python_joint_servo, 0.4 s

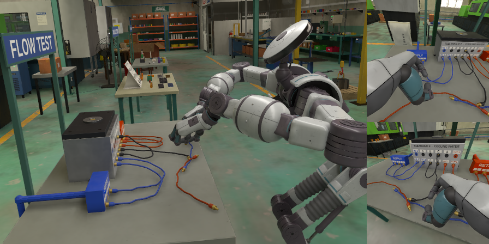R joints 133 69 -107 134 -115 37 -103, 599 -108 93, -12 54 -84, 98 20 -1, 10, tips 24 37 133, 26 80 135, 8 54 93. L joints 139 89 -97 135 -110 54 -95, 617 301 196, 18 -53 -83, -94 -33 1, 9, tips 24 -37 133, 26 -80 135, 8 -54 93. Torso joints 314. Base. Camera 516 1609 667, 8 -96 -28, -100 -6 -5
right.servo_j([2.318, 1.203, -1.867, 2.336, -2.016, 0.643, -1.801])
right.gripper.move(0.010)
right.move_thumb(0.024, 0.037, 0.133)
right.move_index(0.026, 0.080, 0.135)
right.move_middle(0.008, 0.054, 0.093)
left.servo_j([2.424, 1.562, -1.686, 2.364, -1.928, 0.939, -1.660])
left.gripper.move(0.009)
left.move_thumb(0.024, -0.037, 0.133)
left.move_index(0.026, -0.080, 0.135)
left.move_middle(0.008, -0.054, 0.093)
torso.move(0.314)
base.move(0.000, 0.000, 0.000)

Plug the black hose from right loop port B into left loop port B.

right.servo_j([2.250, 1.035, -1.879, 2.260, -2.102, 0.585, -1.753])
right.move_index(0.026, 0.079, 0.135)
left.servo_j([2.425, 1.563, -1.685, 2.366, -1.927, 0.939, -1.660])
